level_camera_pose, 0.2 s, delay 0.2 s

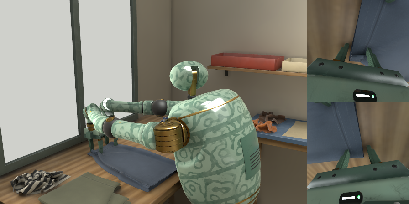R -236 666 1695, 8 100 -6, -83 9 55, 52. L -301 670 1595, 8 100 -6, 83 -10 -55, 53. Base. Camera 685, 0 25 97, 100 1 0
R441667674508600494417509555052 L425667649508600494583490445053 B500500500

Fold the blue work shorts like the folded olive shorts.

R441668674508600495417509555052 L425668649508599494583490445053
